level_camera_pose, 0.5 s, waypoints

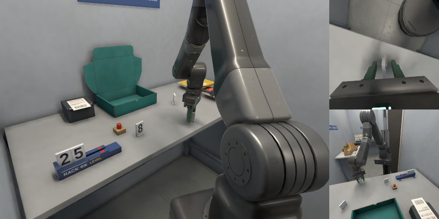R 139 417 761, 0 100 0, -42 0 -91, 41. Camera 448, 2 45 89, 100 -4 0
R535604440500600500458500409041

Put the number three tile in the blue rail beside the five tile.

R535604440500600500458500409001
